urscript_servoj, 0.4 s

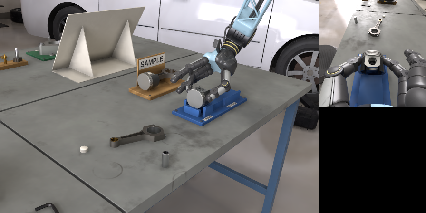R joints 41 69 -18 69 -124 -89 119, 649 -431 83, 24 76 -61, 95 -30 1, 55, tips 0 -41 176, 30 95 176, 0 37 178, -30 95 176. Torso joints 566. Camera 381 553 490, 35 -84 -42, -91 -41 5
servoj([0.7189, 1.2062, -0.3087, 1.2019, -2.1566, -1.5598, 2.0693])
rq_move(162)
set_thumb([0.000, -0.041, 0.176])
set_index([0.030, 0.095, 0.176])
set_middle([0.000, 0.037, 0.178])
set_ring([-0.030, 0.095, 0.176])
set_torso([0.566])

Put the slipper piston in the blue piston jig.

servoj([0.7196, 1.2234, -0.3088, 1.1912, -2.1521, -1.5559, 2.0657])
rq_move(187)
set_thumb([0.000, -0.026, 0.173])
set_middle([0.000, 0.014, 0.172])
